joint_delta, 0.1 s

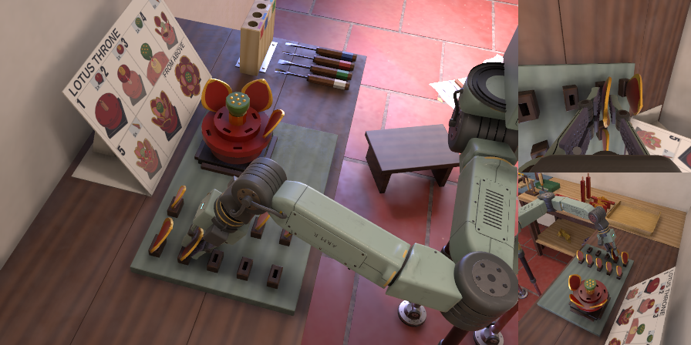R joints -94 89 81 109 96 71 74, 708 302 81, 48 0 -88, 88 1 48, 14. Torso joints 607. Base. Camera 486 835 971, 13 -63 -76, -97 -26 5

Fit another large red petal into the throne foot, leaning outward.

R500500501500502499500486 B500500500
